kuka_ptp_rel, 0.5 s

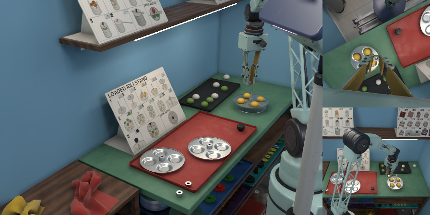R joints 49 19 114 1 48 -14, 440 -473 1019, 0 2 -100, 58 81 2, 22. Torso joints 14. Camera -175 1226 1715, 51 -74 -43, -83 -56 -2

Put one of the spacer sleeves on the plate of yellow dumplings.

PTP_REL {A1 3.28, A2 3.84, A3 -10.86, A4 -0.51, A5 7.11, A6 -0.89}
GRIP(0.0)
